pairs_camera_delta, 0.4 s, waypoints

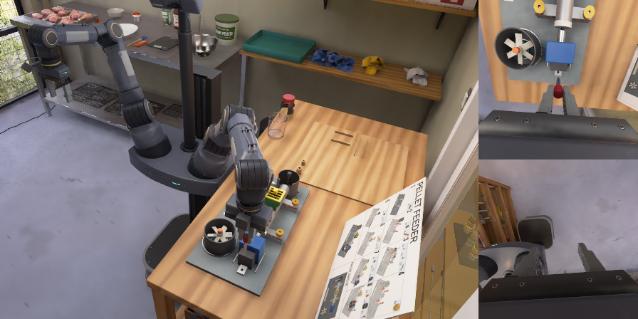R -661 -234 1300, -5 78 62, -90 -31 31, 70. L 19 207 938, -5 78 63, 90 31 -31, 16. Base. Camera 910, 5 -78 -62

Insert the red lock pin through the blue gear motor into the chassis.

R: position x=+0 y=-1 z=+1 | L: position x=-6 y=+52 z=+35 rotation rx=-0.1 ry=+0.1 rz=+0.2 grip=-16 | base forward=+0 left=+0 turn_left=+0.0
